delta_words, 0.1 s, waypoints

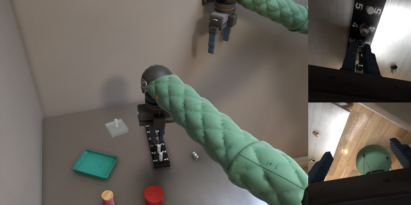R 233 480 982, 0 100 0, 58 0 82, 110. L 11 651 679, 0 100 0, 99 0 17, 14. Camera 697, 0 60 80, 100 0 0

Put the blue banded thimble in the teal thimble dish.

R right 0 tipaway 0 L right 0 tipaway 0 close 5
